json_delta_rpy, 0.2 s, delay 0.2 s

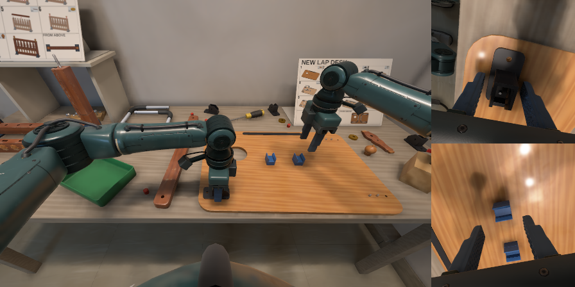R 536 -300 112, 0 0 -100, -100 0 0, 53. L 409 -7 34, 0 1 -100, 100 -2 0, 49. Base. Head 0 40. Camera 114 0 459, 77 0 -64, 0 -100 0

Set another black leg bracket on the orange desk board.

{"left": {"position": {"x": 0.1, "y": -0.1, "z": 28.0}}}
